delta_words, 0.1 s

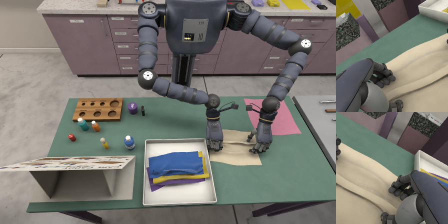R 271 809 411, 19 98 -6, -1 -6 -100, 43, tips 15 20 124, 21 78 125, 4 79 126, -13 76 122, -27 78 110. L 437 810 403, -19 98 -6, 2 6 100, 41, tips 16 -21 124, 21 -77 125, 4 -77 125, -12 -77 122, -28 -79 109. Base. Camera 826, 2 80 59, 100 -3 0

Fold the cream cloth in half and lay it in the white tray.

R down 4 away 1 tipaway 0 close 30t502524494i500488498m500493498r500497500l500498500 L right 1 down 4 away 2 tipaway 0 close 8t501490499i500506500m500501500r500505500l500505500 B500500500
